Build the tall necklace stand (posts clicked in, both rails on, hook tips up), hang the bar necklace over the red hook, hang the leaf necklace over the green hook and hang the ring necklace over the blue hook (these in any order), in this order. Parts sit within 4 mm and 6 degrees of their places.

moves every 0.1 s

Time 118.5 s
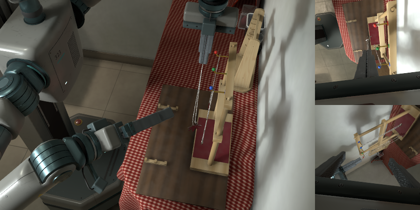C552 R494660363574533559444579526128e375675293 L529660412500600500598500479000e495610488

L499499503
hold
hold
hold
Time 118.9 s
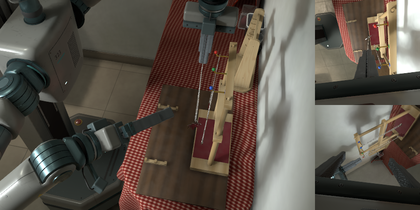C552 R494660363574533559444579526128e375675293 L529660412500600500598500479000e495610489

hold
hold
hold
hold
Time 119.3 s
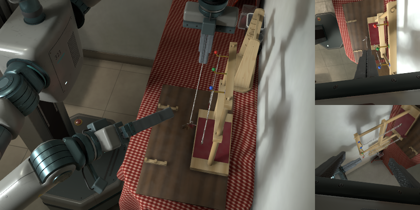C552 R494660362574533559444579526128e375675293 L529660412500600500598500479000e495610489

hold
hold
hold
hold
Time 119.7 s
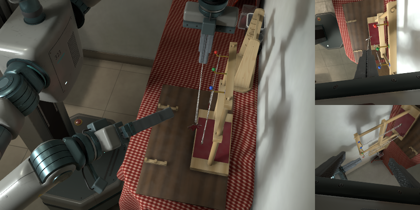C552 R494660363574533559444579526128e375675293 L529660412500600500598500479000e495610489

hold
hold
hold
hold
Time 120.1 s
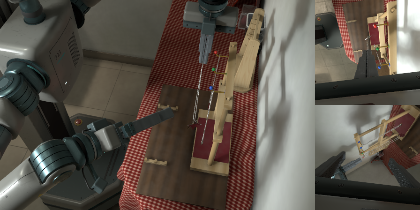C552 R494660363574533559444579526128e375675293 L529660412500600500598500479000e495610489

hold
hold
hold
hold
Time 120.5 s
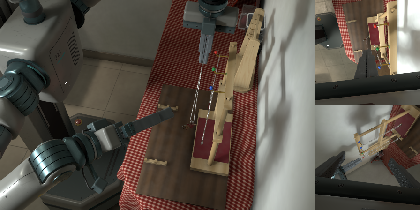C552 R494660363574533559444579526128e375675293 L529660412500600500598500479000e495610489

hold
hold
hold
hold
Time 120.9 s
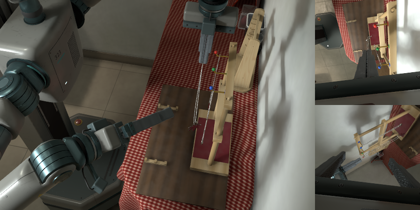C552 R494660363574533559444579526128e375675293 L529660412500600500598500479000e495610489

hold
hold
hold
hold
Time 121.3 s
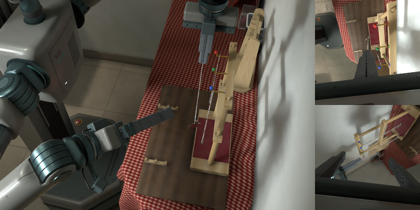C552 R494660363574533559444579526128e375675293 L529660412500600500598500479000e495610489

hold
hold
hold
hold
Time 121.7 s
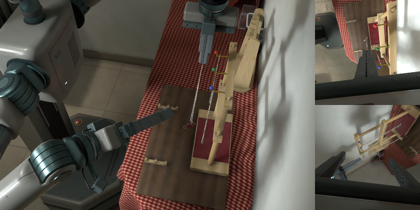C552 R494660363574533559444579526128e375675293 L529660412500600500598500479000e495610489

hold
hold
hold
hold
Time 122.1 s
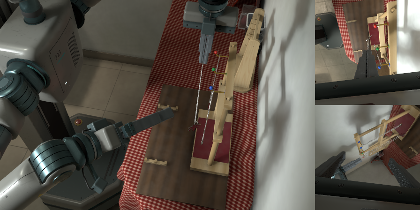C552 R494660363574533559444579526128e375675293 L529660412500600500598500479000e495610489

hold
hold
hold
hold
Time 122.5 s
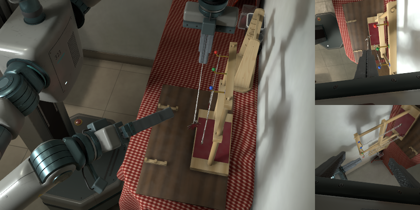C552 R494660363574533559444579526128e375675293 L529660412500600500598500479000e495610489

hold
hold
hold
hold
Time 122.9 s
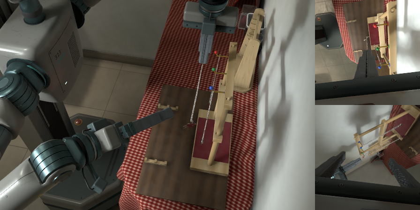C552 R494660363574533559444579526128e375675293 L529660412500600500598500479000e495610489

hold
hold
hold
hold
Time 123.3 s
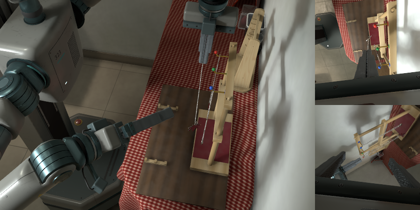C552 R494660363574533559444579526128e375675293 L529660412500600500598500479000e495610489

hold
hold
hold
hold
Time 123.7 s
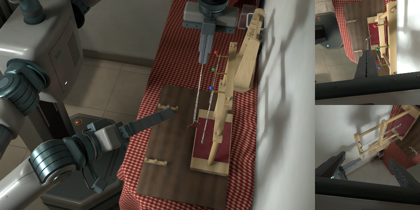C552 R494660363574533559444579526128e375675293 L529660412500600500598500479000e495610489

hold
hold
hold
hold
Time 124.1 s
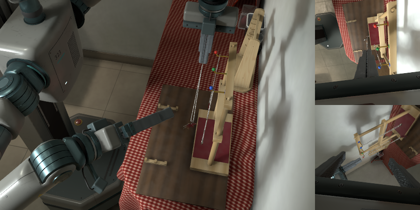C552 R494660363574533559444579526128e375675293 L529660412500600500598500479000e495610489

hold
hold
hold
hold
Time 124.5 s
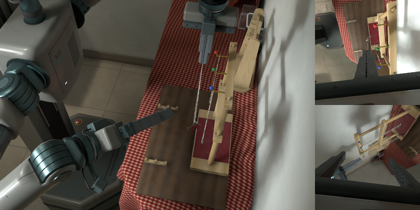C552 R494660363574533559444579526128e375675293 L529660412500600500598500479000e495610489

hold
hold
hold
hold
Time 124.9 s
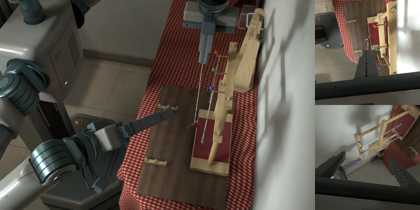C552 R494660363574533559444579526128e375675293 L529660412500600500598500479000e495610489

hold
hold
hold
hold
